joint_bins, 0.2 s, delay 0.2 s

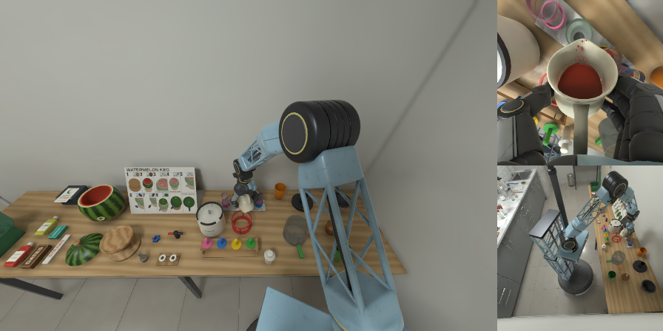R joints -37 41 9 102 -10 36 86, 552 473 152, 3 2 -100, 83 -56 1, 82, tips 0 -54 176, 30 42 177, 0 52 178, -30 47 178. Torso joints 574. Base. Head 22 41. Camera 18 236 933, 70 28 -66, 37 -93 0

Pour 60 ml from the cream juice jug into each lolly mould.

125 134 126 116 128 149 129 112 128 128 128 128 128 128 128 128 128 128 128 128 128 128 128 128 128 128
